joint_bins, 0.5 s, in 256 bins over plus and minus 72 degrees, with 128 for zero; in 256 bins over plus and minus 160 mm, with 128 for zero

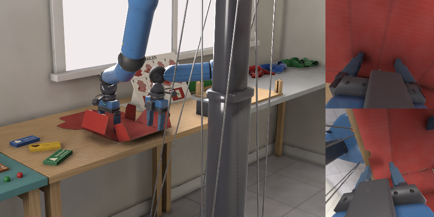R joints -43 -13 98 -3 -82 -47, 291 -32 47, 8 -1 -100, 100 1 8, 54. L joints -21 19 53 0 -73 -68, 496 54 15, 0 0 -100, -100 -1 0, 93. Torso joints 832. Base. Camera -1091 1334 675, 67 -69 -27, -71 -70 1

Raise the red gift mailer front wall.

111 139 112 124 135 146 108 128 128 128 128 128 128 255 128 128 128 128
